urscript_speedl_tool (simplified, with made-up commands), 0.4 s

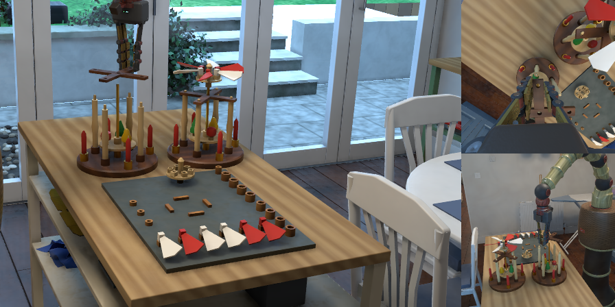R -259 481 2071, 0 100 0, 94 0 -35, 23. Base. Camera 1561, 2 33 94, 100 -5 0

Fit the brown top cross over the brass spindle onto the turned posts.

speedl(in_tool([0.004, -0.008, 0.022, 0.00, 0.00, -0.02]), a=5)
rq_move(225)
set_base([0.000, 0.000, 0.000])
